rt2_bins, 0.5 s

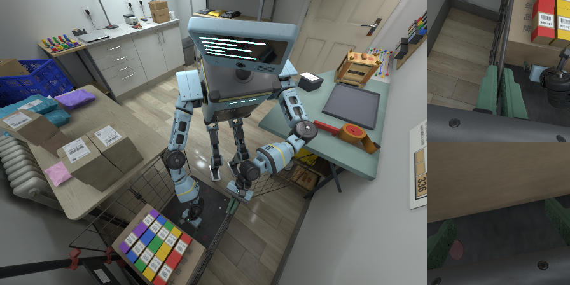R 551 -424 434, 32 -48 -82, -73 -67 10, 108. L 589 -174 759, 47 -51 -72, -74 -68 0, 7. Base. Camera 769 -286 1490, -62 14 -77, 24 97 -2

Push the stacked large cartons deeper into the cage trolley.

0 157 138 147 128 128 128 5 127 127 128 128 128 128 255 128 128 128
